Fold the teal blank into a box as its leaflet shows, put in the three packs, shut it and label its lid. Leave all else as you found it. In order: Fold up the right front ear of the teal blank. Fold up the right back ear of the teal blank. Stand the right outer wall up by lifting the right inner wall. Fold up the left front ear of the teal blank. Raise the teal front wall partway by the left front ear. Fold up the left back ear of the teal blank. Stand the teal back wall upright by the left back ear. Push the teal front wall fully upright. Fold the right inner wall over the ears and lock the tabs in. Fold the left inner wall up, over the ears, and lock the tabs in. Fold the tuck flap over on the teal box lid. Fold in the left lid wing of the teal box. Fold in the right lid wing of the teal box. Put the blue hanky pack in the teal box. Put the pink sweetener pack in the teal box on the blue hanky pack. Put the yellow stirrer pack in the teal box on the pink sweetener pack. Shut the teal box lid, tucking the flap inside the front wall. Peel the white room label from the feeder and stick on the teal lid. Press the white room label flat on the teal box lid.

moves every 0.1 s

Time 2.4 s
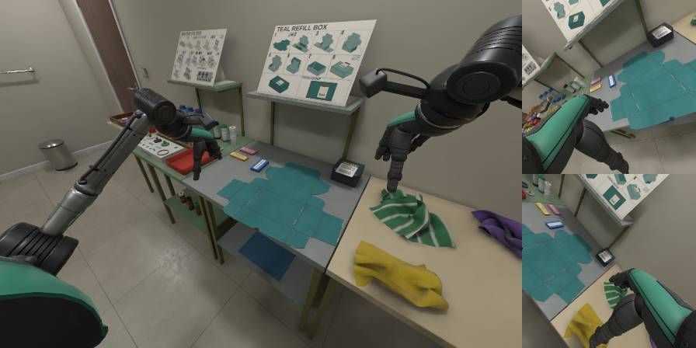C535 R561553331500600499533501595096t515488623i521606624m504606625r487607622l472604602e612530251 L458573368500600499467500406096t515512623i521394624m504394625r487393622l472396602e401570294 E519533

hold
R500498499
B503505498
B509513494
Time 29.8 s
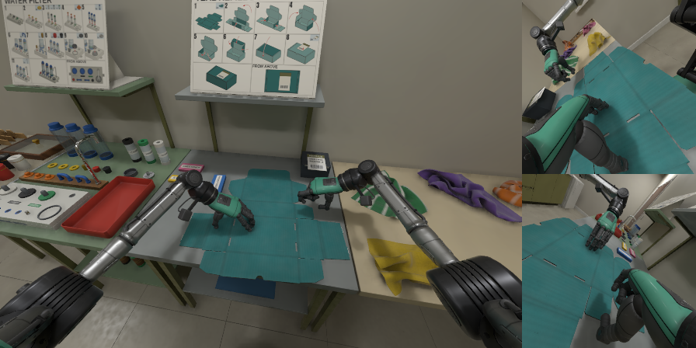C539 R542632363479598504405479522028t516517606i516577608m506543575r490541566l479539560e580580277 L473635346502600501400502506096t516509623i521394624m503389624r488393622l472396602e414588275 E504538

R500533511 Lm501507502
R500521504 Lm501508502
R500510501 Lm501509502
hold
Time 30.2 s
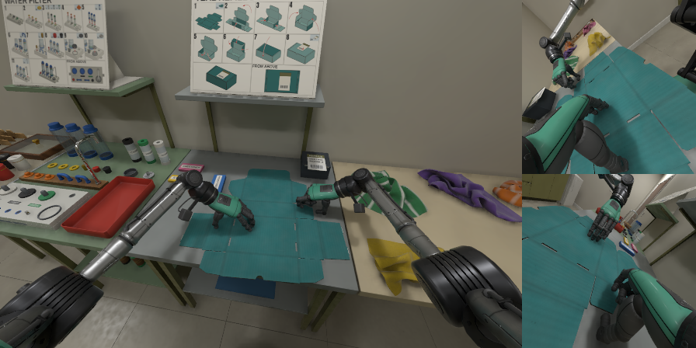C539 R542639364479598505405479522028t516517606i516577608m506543575r490541566l479539560e575579280 L473635346502600502400502506096t516509623i521394624m504389624r488393622l472396602e414588275 E504538

L497508498m501510503
Lt502498501m501511503
Lm501512503
Lt501498501
Lm501513502
R499502500 Lm501513502
Lm501514502
hold
Lm502515502
hold
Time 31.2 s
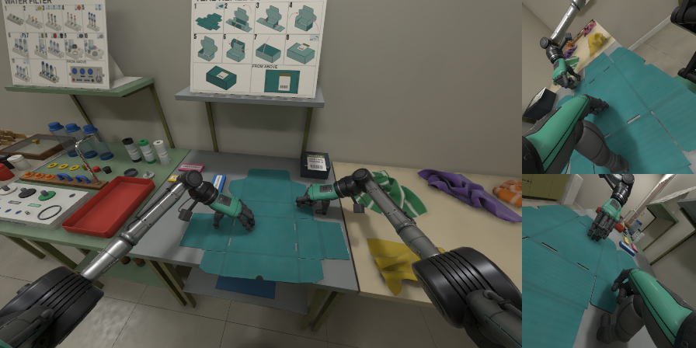C539 R542639364480598505405479522028t516517606i516577608m506543575r490541566l479539560e575579280 L474635346502600501400502506096t516510623i521394624m504393624r488393622l472396602e414588275 E504538

Rt500499501 Lt501498500m502514503
hold
Lm501513503
Lt500498500
Lt500498501
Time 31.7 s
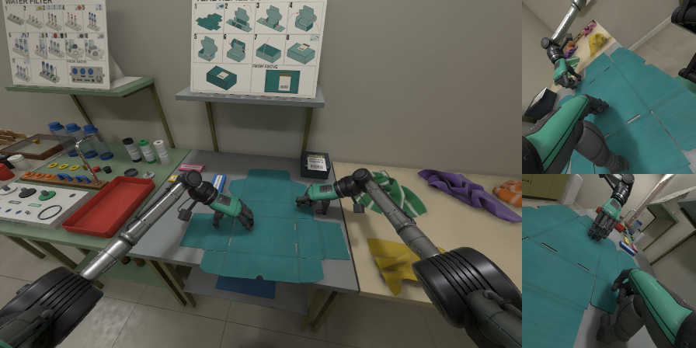C539 R542639364480598505405479522029t516517607i516577608m506543575r490541566l479539560e576579280 L474635346503600502400503506096t516509623i521394624m504396626r488393622l472396602e414588275 E504538

R499502501 Lm501510502
hold
Lt500498500m502509502
Rt501499500 Lm502508502
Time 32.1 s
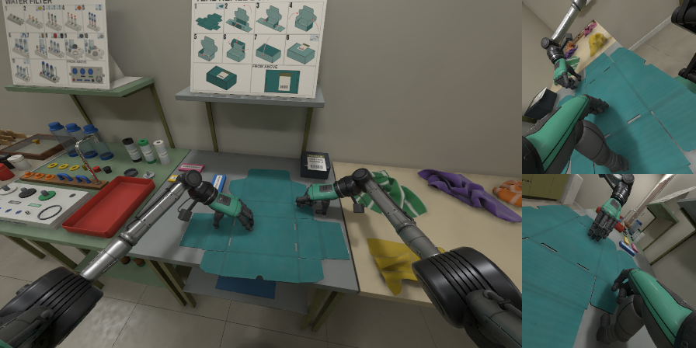C539 R542639365480598505405480522029t516517607i516577608m506543575r490541566l479539560e576579280 L474635346503600502400503506096t516509623i521394624m504396626r488393622l472396602e414588275 E504538

R499486500
R499463500 Lm501507502
R500449498t500501500
R500447494 Lm501507502
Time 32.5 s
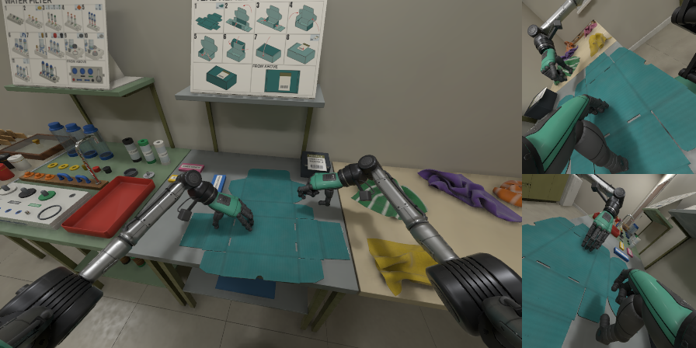C539 R542623364480598505405480523029t517516607i516577608m506543575r490541566l479539560e580579278 L474635346503600502400503506096t516509623i521394624m504396626r488393622l472396602e414588275 E504538

R500463480500498501500 Lm501506502
R500484462499496501500 Lt499498501
R501500449499495500500 Lm501506501
R501504446499495500500 Lm501505501
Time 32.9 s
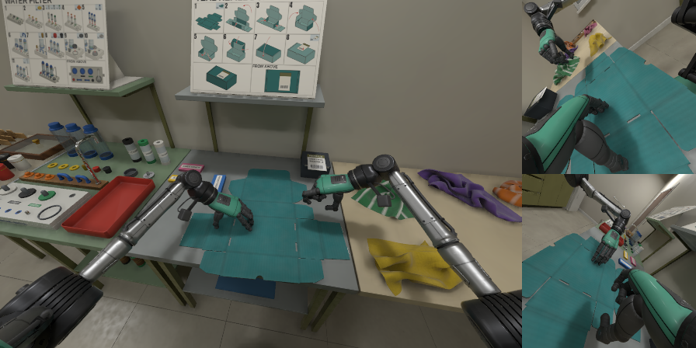C539 R542616347480598505404480518028t516517607i516577608m506543575r490541566l479539560e590584266 L474635346503600501400503505096t516508623i521394624m504396626r488393622l472396602e414588275 E504538

R500506446499495501500e525510456 Lt499499500
R500506446499495501500
R500507446499495500500 Lm501504502
R499509447499495500500
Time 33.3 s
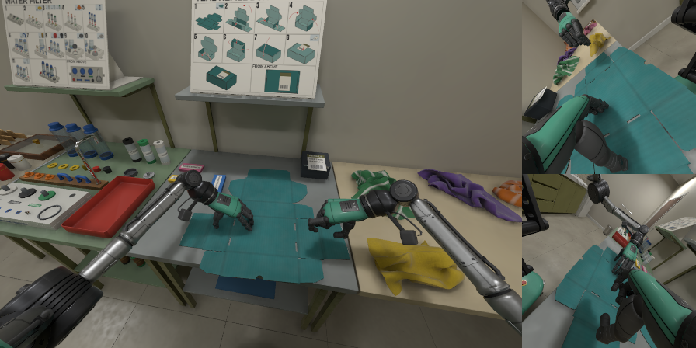C539 R542618323480598504403480511028t516517607i516577608m506543575r490541566l479539560e600587248 L474635346503600501400503505096t516508623i521394624m504395625r488393622l472396602e414588275 E504538

R493521458 Lm501503502
R486536473499498501500 Lt499499500
R486543486
R491542495 Lm501503501
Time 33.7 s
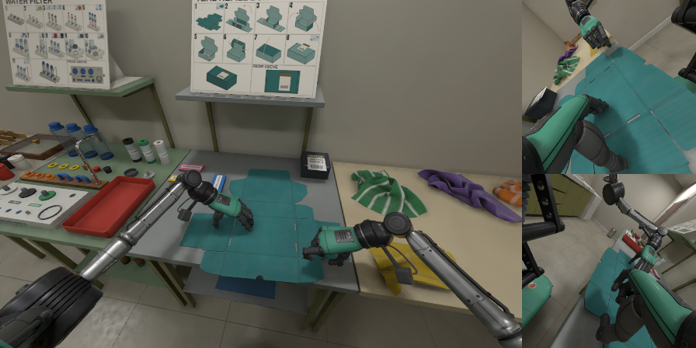C539 R538632312479598502403479509028t516517607i516577608m506543575r490541566l479539560e601589236 L473635346503600502400503505096t516508623i521394624m504395626r488393622l472396602e414588275 E504538

R497532500
R499519501 Lm501502501
R500508501
R500505500
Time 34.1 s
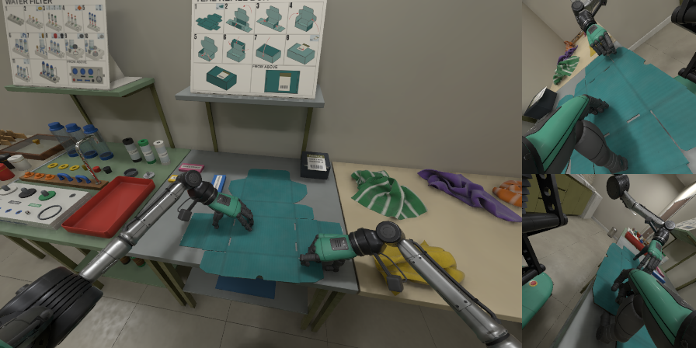C539 R537639313479598503403479509028t516518606i516577608m506543575r490541566l479539560e598591236 L473635346503600502400503505096t515508623i521394624m504395625r488393622l472396602e414588275 E504538

hold
Rt500499500
Lm502501501
Rt500498501
hold
Rt500497501
hold
hold
Lm502501501
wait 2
R496504502
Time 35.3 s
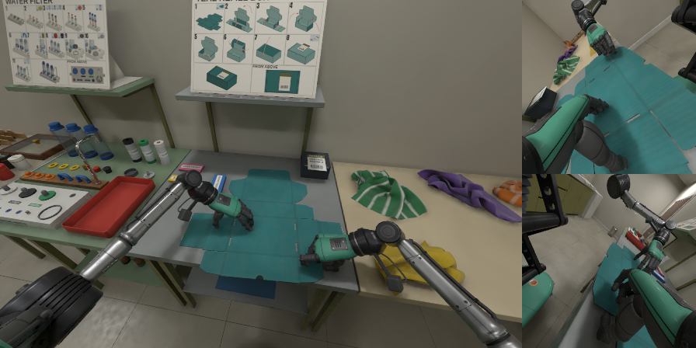C539 R537639312480598503402480509028t516517607i516577608m506543575r490541566l479539560e599591236 L473635346502600502400502505096t515507623i521394624m504394625r488393622l472396602e414588275 E504538

R492503502 Lm502500501
R491503502t500498500 Lm502500502
R492503502t500499500
R494499501
